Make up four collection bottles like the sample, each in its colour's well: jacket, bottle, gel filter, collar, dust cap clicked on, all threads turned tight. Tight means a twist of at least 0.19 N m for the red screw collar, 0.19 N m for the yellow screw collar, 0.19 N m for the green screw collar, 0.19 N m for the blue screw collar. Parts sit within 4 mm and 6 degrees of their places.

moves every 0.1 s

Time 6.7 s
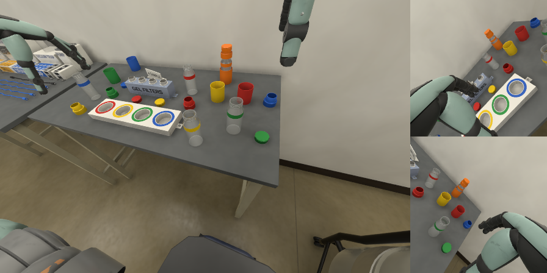C551 R519515291500600500534500594081t513490603i518589604m503590605e578483235 L421531316500600500466500406080t513510603i518411604m503410605e369537262 E521537

R501499498 L501498498
R501500499 L501499499
Re501497502 Le498497497
Re501493502 L500499499e497493494
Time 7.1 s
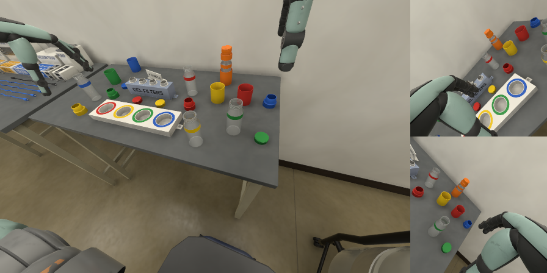C551 R519518292500600500534500594081t513490603i518589604m503590605e578484236 L421533317500600500466500406080t513510603i518411604m503410605e369539263 E521537

Re502489502 Le495490491
Re502489502 Le495489491
Re501488502 L501499498e495488491
Re501489502 Le496489492
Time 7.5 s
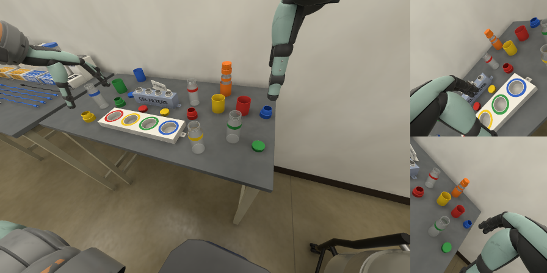C549 R521527297500600500535500594081t513490603i518589604m503590605e581489241 L423543323500600500465500406080t513510603i518411604m503410605e369544265 E521537

R501499499e501489501 L501498499e496489493
Re500492501 Le497492494
R501498498 L501497498
R501498499 L501498498
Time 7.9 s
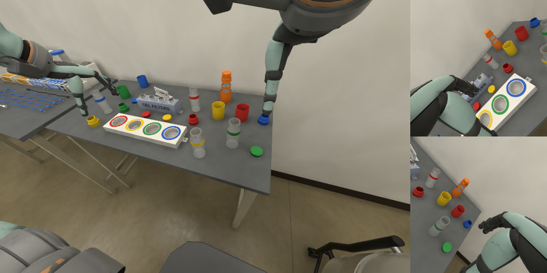C547 R523533300500600500535500594081t513490603i518589604m503590605e582490244 L424549326500600500465500406080t513510603i518411604m503410605e369546265 E521537

hold
hold
L500497498
hold
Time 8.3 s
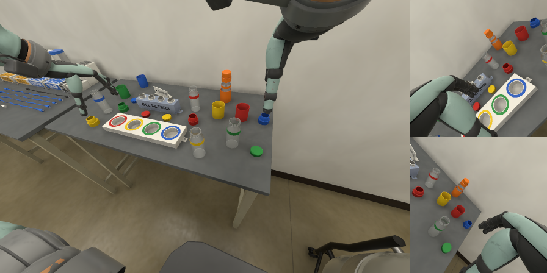C547 R522532300500600500535500594081t513490603i518589604m503590605e582490244 L424548326500600500465500406080t513510603i518411604m503410605e369546265 E521537

B500501500
B502505500
B505513500
B509521500
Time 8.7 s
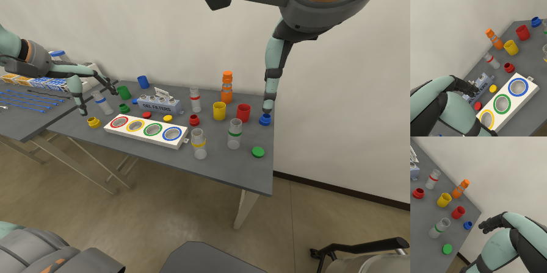C547 R522532300500600500535500594081t513490603i518589604m503590605e581490244 L424548326500600500465500406080t513510603i518411604m503410605e368546265 E521537

B512528500
B515535500
B517542500
B519548501
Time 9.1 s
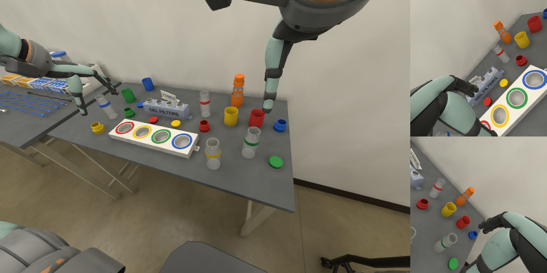C547 R522532300500600500535500594081t513490603i518589604m503590605e583490242 L424548326500600500465500406080t513510603i518411604m503410605e370546263 E521537

B521552501
B523556500
B525560500
B526563501
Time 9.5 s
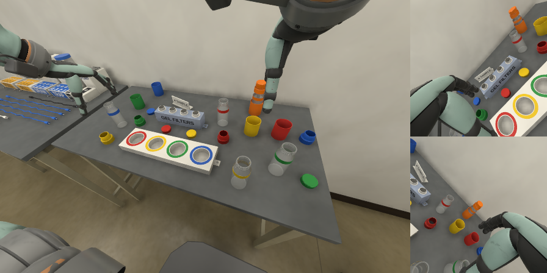C547 R522532300500600500535500594081t513490603i518589604m503590605e584490242 L424548326500600500465500406080t513510603i518411604m503410605e371546263 E521537

B526563501
B526563500
B526562500
B525560500
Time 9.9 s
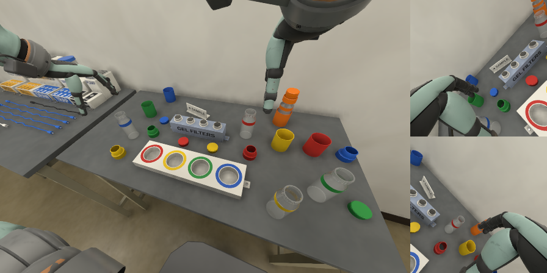C547 R523532299500600500535500594081t513490603i518589604m503590605e585490241 L424548325500600500465500406080t513510603i518411604m503410605e372546262 E521537

B523558500
B522554500
B520549501
B518544501
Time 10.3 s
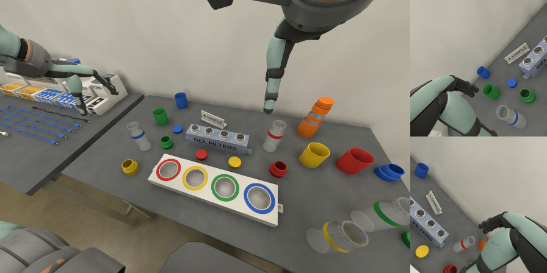C548 R523532299500600500535500594081t513490603i518589604m503590605e585490241 L425548325501600500465500406080t513510603i518411604m503410605e372546263 E521537

B516538500
B513531500
B509523500
B506515500
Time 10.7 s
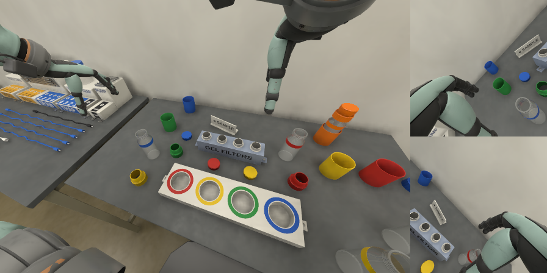C548 R523532299500600500535500594081t513490603i518589604m503590605e584490242 L425548325501600500465500406080t513510603i518411604m503410605e371545263 E521537

B503508500
hold
hold
hold
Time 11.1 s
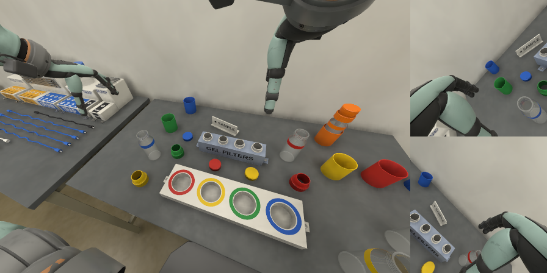C547 R523532299500600500535500594081t513490603i518589604m503590605e582490244 L424548325500600500465500406080t513510603i518411604m503410605e369546265 E521537

hold
hold
hold
hold
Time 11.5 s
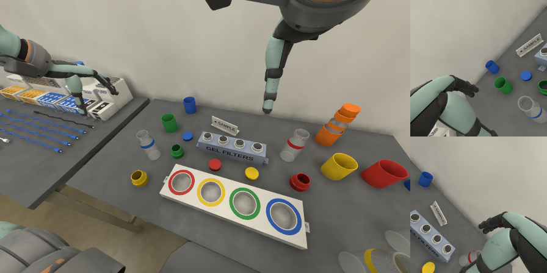C547 R522532300500600500535500594081t513490603i518589604m503590605e582490244 L424548326500600500465500406080t513510603i518411604m503410605e369546265 E521537

hold
E497501
E479506
R500499499 E452514
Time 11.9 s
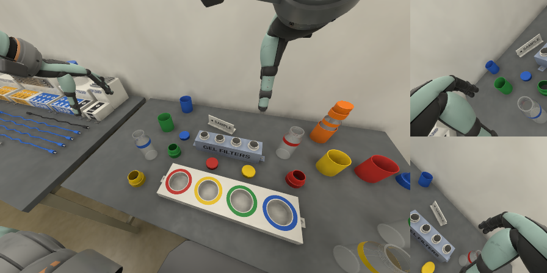C548 R519532301500600500530500595081t513490603i518589604m503590605e581490248 L420548322500600500470500405080t513510603i518411604m503410605e367545259 E518538

E429520
E424521
E443516
hold
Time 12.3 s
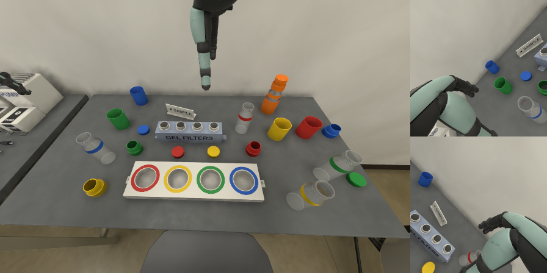C554 R497530305500600500502500600081t513490603i518589604m503590605e571488271 L395546297500600500498500400080t513510603i518411604m503410605e363543222 E501543

hold
hold
hold
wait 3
L501498499
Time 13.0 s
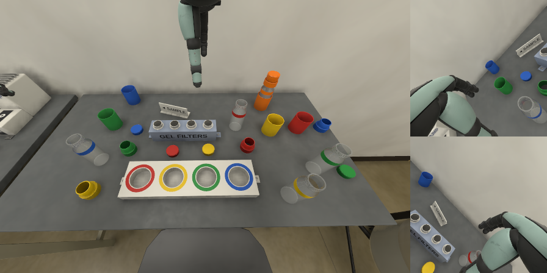C554 R495530305500600500500500600081t513490603i518589604m503590605e570488273 L394546295500600500500500400080t513510603i518411604m503410605e363543219 E500543

L499499502502500500500
L497499507504500501500
L495499511505501502500
L493498516508501503500
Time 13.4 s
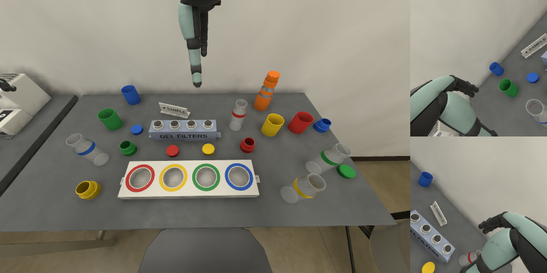C554 R495530305500600500500500600081t513490603i518589604m503590605e570488273 L391546299498600506499506400080t513510603i518411604m503410605e363544219 E500543

L491498520511501504500
L489498524513502505500
L487498529514503507500e499514510
L486496533516504511500e499516513
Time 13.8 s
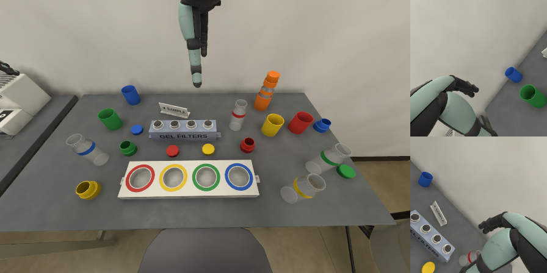C554 R495530305500600500500500600081t513490603i518589604m503590605e570488273 L385545312490596526494525403080t513510603i518411604m503410605e363549222 E500543

Re499502501 L486495537519505514500e500517513
L486493540521505518500e501519514
L489489542522506522500e502517518
L494487543523508527500e504518523
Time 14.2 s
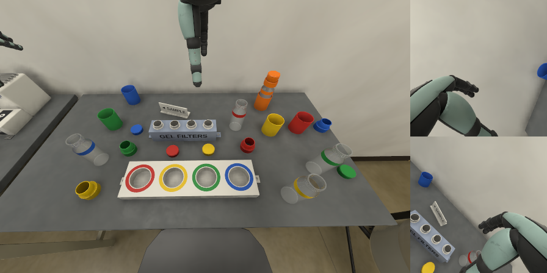C554 R495530305500600500500500600081t513490603i518589604m503590605e570487273 L379543329471581551478546414080t513510603i518411604m503410605e363555229 E500543

L501484544523509532500e505517526
L511479544524510538500
L522475544525511545500
L535471542526512551500
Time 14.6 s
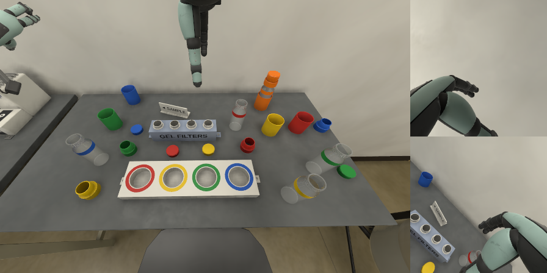C554 R495530305500600500500500600081t513490603i518589604m503590605e570487273 L384531353446524581432544441080t513510603i518411604m503410605e366560241 E500543

L548470538526512557500e511499536
L560471532526512563500e512489536
L571477525527512568500e513483535
L577488517528513571500
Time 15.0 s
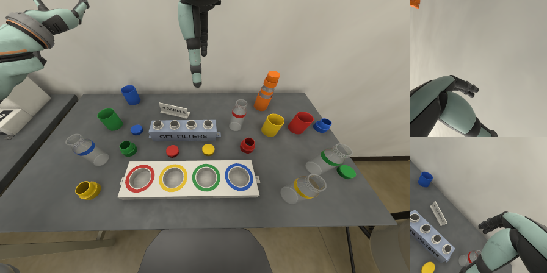C554 R495530304500600500500500600081t513490603i518589604m503590605e570487273 L408519366469455584409490461080t513510603i518411604m503410605e371557256 E500543

L578503510527514573500
L573519505526516574500
L561535500525518575500
L543547497522519574500
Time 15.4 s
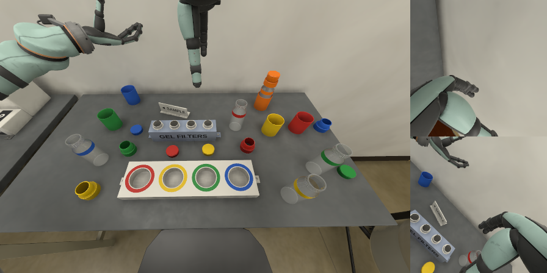C554 R495530304500600500500500600081t513490603i518589604m503590605e570487273 L444530368566445551465417456080t513510603i518411604m503410605e376545267 E500543

L522554495519519573500e514468515
L501554493515520571500e513466510
L483546490510520567500e512467507
L471534488506519561500e512469503
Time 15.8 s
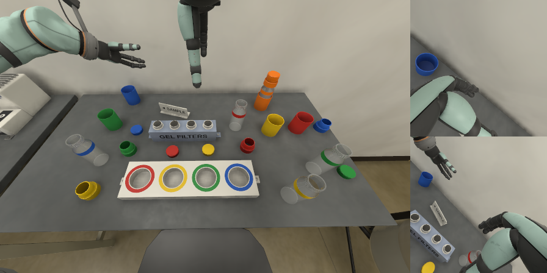C554 R495530304500600500500500600081t513490603i518589604m503590605e570487273 L442556364594529520535430438080t513510603i518411604m503410605e381532271 E500543

L465521486504517556500e510471500
L462509485502514550500
L461499485500511544500
L463492485498509540500
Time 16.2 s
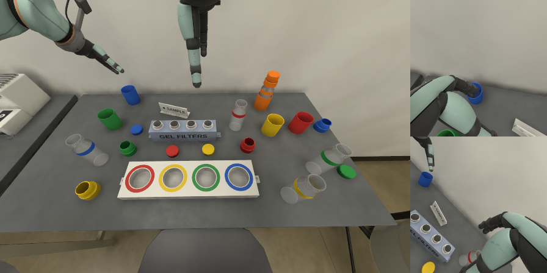C554 R495530304500600500500500600081t513490603i518589604m503590605e570487273 L423561357553585505560467427080t513510603i518411604m503410605e384520269 E500543

L467486487498507535500
L471484489499504529500
L475484489499502524500
L480484490499501519500
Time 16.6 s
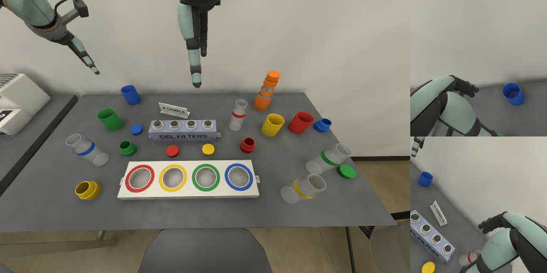C554 R495530304500600500500500600081t513490603i518589604m503590605e570487273 L408555352514599501565492424080t513510603i518411604m503410605e385513266 E500543

L485486493499501515500
L491489495499501511500
L496493496499500506500
L499496498
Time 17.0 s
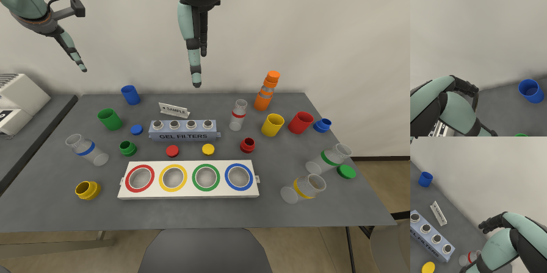C554 R495530304500600500500500600081t513490603i518589604m503590605e570487273 L404551351501600500565500424080t513510603i518411604m503410605e386510264 E500543

L501498499500500501500
hold
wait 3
L501498498
L502497497
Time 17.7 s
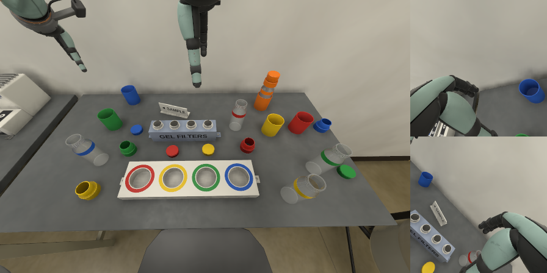C554 R495530304500600500500500600081t513490603i518589604m503590605e570487273 L404552351500600500565500424080t513510603i518411604m503410605e386510264 E500543

hold
hold
hold
R505499501t500505501i500495501m500495500 L502500501t500495501i500505501m500505500
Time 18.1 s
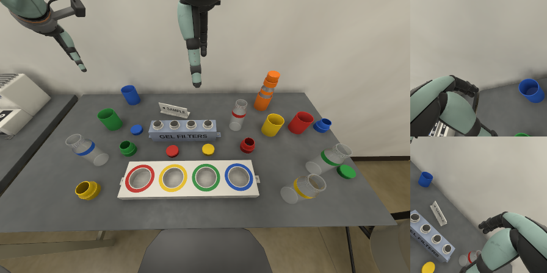C554 R495530304500600500500500600081t513490603i518589604m503589605e570487273 L404551350500600500565500424080t513510603i518411604m503411605e386509264 E500543

R511501503500501500500 L503503505500499500500
R522510508500503500500i500495501m500495500 L505511513500497500500i500505501m500505500
R532518513500505500500t500504501m500499500 L507518521500496500500t500496501m500501500
R537525515500506500500t500510501i500494501m500498500 L508522526500496500500t500490501i500506501m500502500
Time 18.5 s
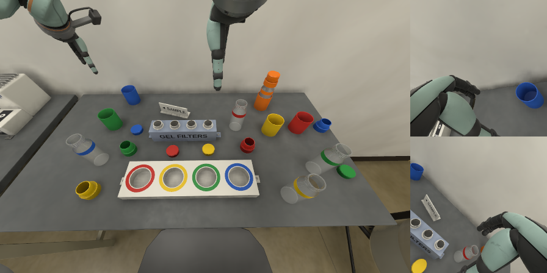C554 R503535308500600500504500600076t513495604i518583606m503584605e577490274 L406557357500600499568499426076t513505604i518417606m504416605e390511271 E500543

R537530514500506500500t500503500i500499500m500499500 L508524528501495501500t500498500i500501500m500501500
R536531513500505500500t500507501i500496501m500497500 L507525529501495501500t500494501i500504501m500503500
R535531513500505500500t500496499i500502499m500499500 L507525528501495500500t500504499i500498499m500501500
R535531514500505500500 L507526527501495500500
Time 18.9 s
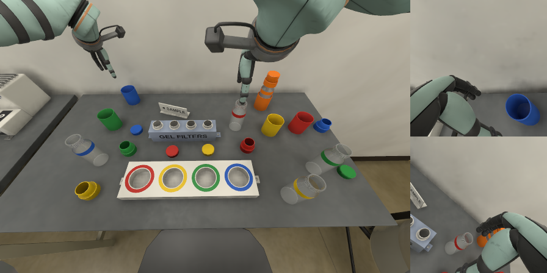C554 R521551316499600500513500599069t513500605i518580606m503582605e589498274 L409570371500600499574499433069t513501605i518420606m504418605e399518282 E500543

R535531514500505499500t500495499 L507527525501496500500
R535532514500505499500 L506529520501497500500
R535532513501506500500 L504530513501497501500
R535531513501506500500 L502525506
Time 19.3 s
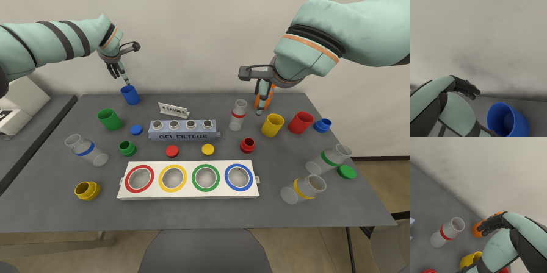C554 R536566322500600500522500598073t513497604i518582605m503582605e600507273 L411584379500600499577500436073t513503604i518418605m504418605e408527291 E500543

R535530513500505500500 L500519501501500500500
R534531514500505500500 L500511498
R534532514500505499500
R534531514501505499500 L500499498
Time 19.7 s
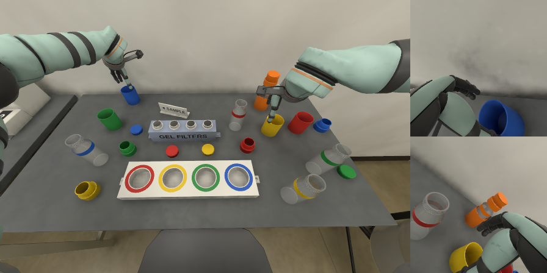C554 R552581329500600499529501596073t513497604i518582605m503582605e608516271 L410588379500600500577500436073t513503604i518418605m504418605e408531292 E500543

R532528513501505500500
R523520508500504500500
R512510504
R505503501
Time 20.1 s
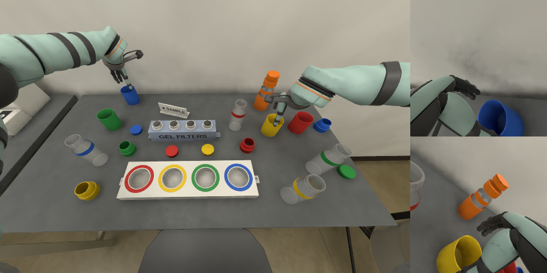C554 R561589333500600499533501594073t513497604i518582605m503582605e611521270 L410588379500600500577500436073t513503604i518418605m504418605e408531292 E500543

hold
hold
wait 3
R499497499 L499499499
R499497498
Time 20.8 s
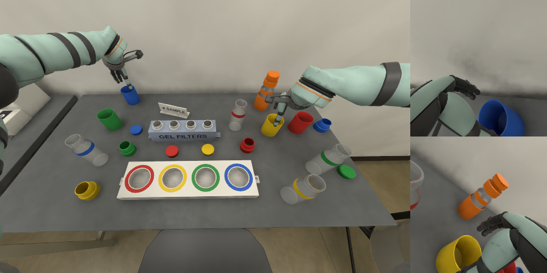C554 R561589333500600500533500594073t513497604i518582605m503582605e612521270 L410588379500600500577500436073t513503604i518418605m504418605e408531292 E500543

L499498498
hold
R500498499
hold
R500499499
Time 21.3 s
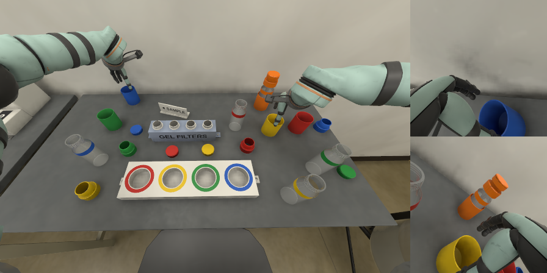C554 R561588333500600500533500594073t513497604i518582605m503582605e612521270 L410588379500600500577500436073t513503604i518418605m504418605e408531292 E500543

R502501499
R503508499
R502517499
R501518499t500505500i500494500m500495500
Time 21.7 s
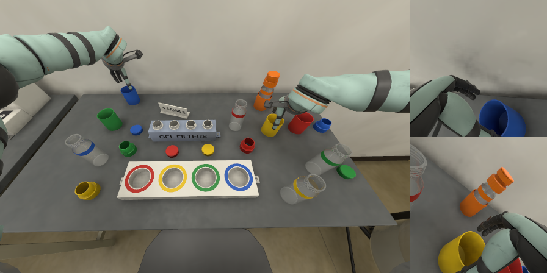C554 R562594333500600500533500594073t513497604i518582605m503582605e612523270 L410588379500600500577500436073t513503604i518418605m504418605e408531292 E500543

R500513499
R500507499t500505500i500494500m500495500
Rt500505500i500494500m500495500
Rt500505500i500494500m500495500
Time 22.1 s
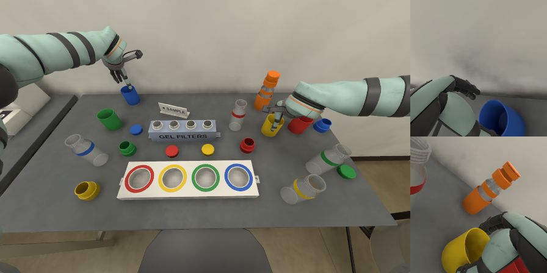C554 R562597333500600500533500594058t513503604i518573605m504575605e612525271 L410588379500600500577500436073t513503604i518418605m504418605e408531292 E500543

Rt500505500i500494500m500495500
Rt499500500i500499500m500495500
Rm500495500
Rt500506500i500497500m500499500
Rt501515500i500492500m500498500
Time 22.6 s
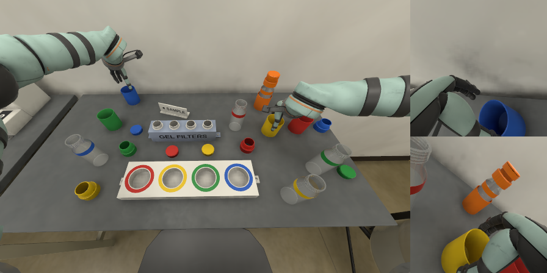C554 R562597333500600500533500594055t512504604i518571605m504572605e612525271 L410588379500600500577500436073t513503604i518418605m504418605e408531292 E500543

Rt502522498i500488499m500496499
Rt501521498i499487499m500494499
Rt501521498i499486499m500492499
R499496499t501520498
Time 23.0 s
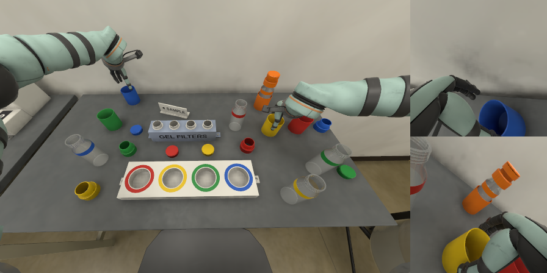C554 R562597333500600500533500594053t513506605i518571605m503572605e612525271 L410588379500600500577500436073t513503604i518418605m504418605e408531292 E500543

R499491498500501500500
R493482495500503500500
R482469490501507500500
R471466483500510500500
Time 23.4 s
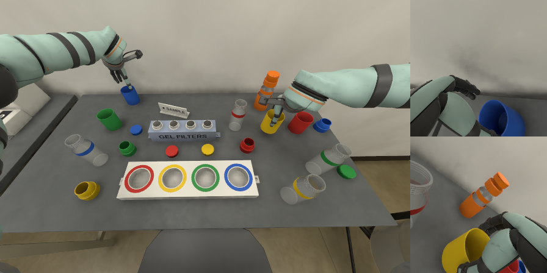C554 R556587330500600500540500591053t513506605i518571605m503572605e610521272 L410588379500600500577500436073t513503604i518418605m504418605e408531292 E500543

R462470477500511500500
R456480475500511500500
R453490474499509500500
R453496473499505500500
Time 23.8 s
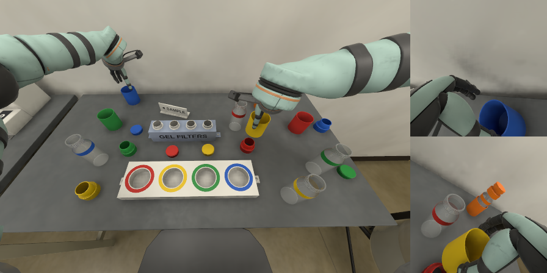C554 R537581319500600500553500585053t513506605i518571605m503572605e596513281 L410588379500600500577500436073t513503604i518418605m504418605e408531292 E500543

R453499472
R454499472500498500500
R454498473500494500500
R454498473500490500500
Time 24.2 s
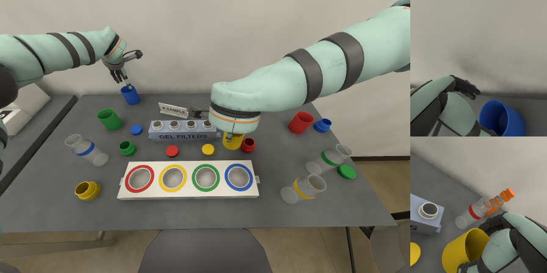C554 R516581307501600500549499587053t513506605i518571605m503572605e576510289 L410588379500600500577500436073t513503604i518418605m504418605e408531292 E500543

R454499473499487500500
R454499473499483501500
R454498473500479501500
R454498473500476501500
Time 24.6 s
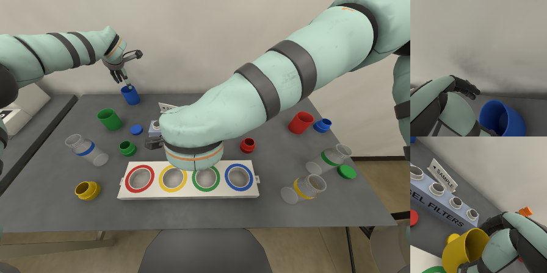C554 R495581295501600500523499597053t513506605i518571605m503572605e558509291 L410588379500600500577500436073t513503604i518418605m504418605e408531292 E500543

R454498473499472501500
R455502474499469501500
R458508476500468501500
R467512481500472501500
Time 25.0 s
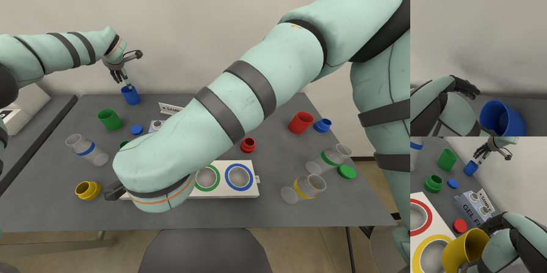C554 R478583286501600500483500599053t513506605i518571605m503572605e544511291 L410588379500600500577500436073t513503604i518418605m504418605e409531292 E500543

R479513487500481501500e492516507
R491509494500490501500e497515506
R498503498e502507504
hold
